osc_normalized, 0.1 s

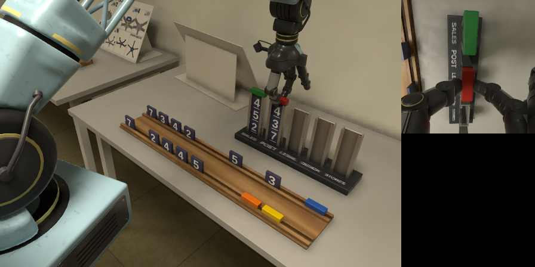R 810 -207 196, 8 -2 -100, 95 -32 8, 12, tips 0 -20 175, 30 105 172, 0 16 177, -30 106 172. Camera -118 -383 678, 74 36 -56, 43 -90 0

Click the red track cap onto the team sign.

[-0.003, -0.007, -0.021, 0.000, 0.000, 0.000, 1.00, 0.000, 0.000, 0.000, 0.000, 0.000, 0.000, 0.000, 0.000, 0.000, 0.000, 0.000, 0.000]
